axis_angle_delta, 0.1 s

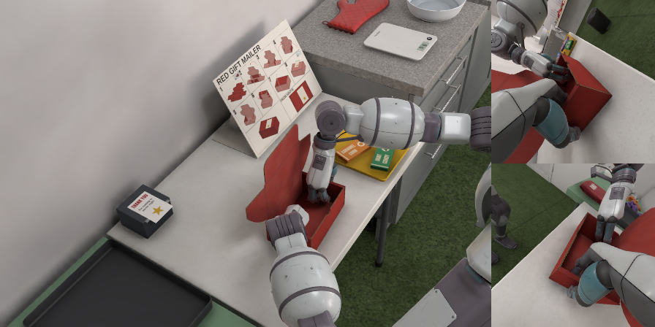R 608 -123 32, 1 -25 -97, -4 97 -25, 4, tips 20 45 152, 31 69 154, 5 70 153. L 635 86 40, 51 0 -86, -6 100 -3, 21, tips 20 -37 152, 30 -76 154, 6 -81 156. Base. Camera 22 942 1338, 46 -55 -69, -81 -58 -8

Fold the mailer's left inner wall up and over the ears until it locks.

right position: 0.0 -0.1 -0.5; rotation: -0.97 0.22 0.10 0.6; gripper: 0.0; thumb: 0.5 3.6 -1.6; index: -0.2 -1.9 -0.8; middle: 0.1 -0.9 -0.3
left position: 0.1 -0.1 -0.2; rotation: 0.98 0.19 0.00 7.8; gripper: 2.2; thumb: 0.1 0.4 0.2; index: 0.0 -0.2 0.1; middle: 0.0 0.7 -0.1
